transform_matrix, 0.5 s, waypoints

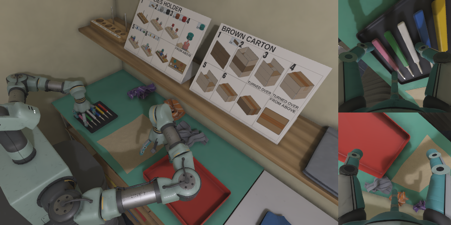R 468 -170 194, 0 0 -100, 0 100 0, 142, tips 0 -82 147, 71 41 147, -71 41 147. L 383 394 19, 0 0 -100, 100 4 0, 99, tips 0 58 147, 50 -29 147, -50 -29 147. Base. Camera 47 -579 1043, 53 46 -71, 70 -71 6
right matrix: -1.000 0.000 -0.002 0.468 0.000 1.000 0.000 -0.170 0.002 0.000 -1.000 0.194; gripper: 0.142; thumb: 0.000 -0.082 0.147; index: 0.071 0.041 0.147; middle: -0.071 0.041 0.147
left matrix: -0.043 0.999 -0.004 0.383 0.999 0.043 0.000 0.394 0.000 -0.004 -1.000 0.019; gripper: 0.099; thumb: 0.000 0.058 0.147; index: 0.050 -0.029 0.147; middle: -0.050 -0.029 0.147
base: 0.000 0.000 0.000

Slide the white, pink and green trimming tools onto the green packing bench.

right matrix: -1.000 0.000 -0.002 0.468 0.000 1.000 0.001 -0.171 0.002 0.001 -1.000 0.194
left matrix: -0.043 0.999 -0.004 0.384 0.999 0.043 -0.001 0.394 0.000 -0.004 -1.000 0.018; gripper: 0.089; thumb: 0.000 0.052 0.147; index: 0.046 -0.027 0.147; middle: -0.046 -0.027 0.147
base: -0.001 0.000 0.000
